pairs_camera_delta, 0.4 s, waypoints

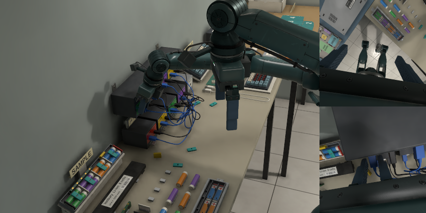R -60 6 1422, -27 74 62, 41 -49 77, 24. L 140 4 836, 7 85 52, -6 -52 85, 110. Base. Camera 915, -7 -85 -52

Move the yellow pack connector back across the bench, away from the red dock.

R: position x=+1 y=-14 z=-9 rotation rx=+0.4 ry=-0.4 rz=+0.7 | L: position x=+0 y=+0 z=+0 | base forward=+0 left=+0 turn_left=+0.0
